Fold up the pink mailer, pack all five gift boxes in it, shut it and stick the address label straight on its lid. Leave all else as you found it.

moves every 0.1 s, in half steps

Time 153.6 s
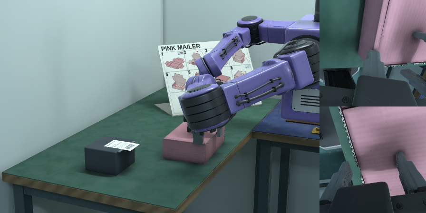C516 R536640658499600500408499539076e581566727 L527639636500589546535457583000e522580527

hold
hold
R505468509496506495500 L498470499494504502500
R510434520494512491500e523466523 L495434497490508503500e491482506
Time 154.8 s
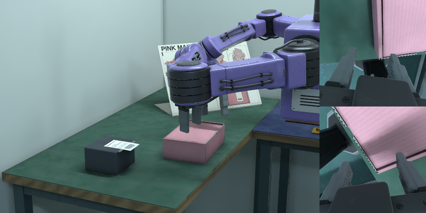C516 R545630677509597479432521570076e603562743 L521626632501599515563488577056e514568540

R531498568481544484500 L468492482475538521500
R532498570481544484500 L466492482479538522500e494490522
R530498571481544484500 L466492482482538526500e496494509
R529498569481544484500 L466490482485538527500e499498502
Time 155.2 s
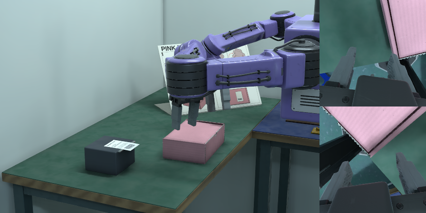C516 R550629689511593466454535582076e617564747 L515624629490599504578505562056e513566544

R529498569481542484500 L466490480487538528500
R529498569481542484460 L464490483489538528500
R527498569481542484460 L464490483491540527500
R526498565482540486460 L464490483491540527500
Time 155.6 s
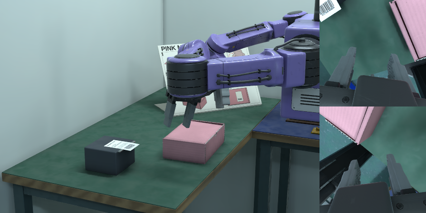C516 R554629699509589455475546585047e629564749 L510623627477597501587520545056e513566542

R517498547487530489484 L465490485493540529500
L465490485495538528500
L467488484495540528500e514514467
L464488483495540528500e517516462
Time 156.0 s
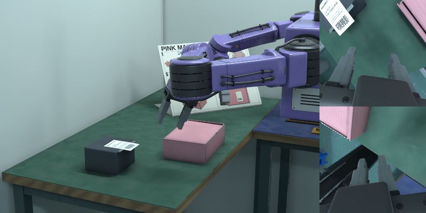C516 R557629706506585448492553585020e635565749 L504621624461592505590537521056e515566538

L465488485495540528500e519518462
L465488487496538530500
L467490486496538530500
L467490486496540530500
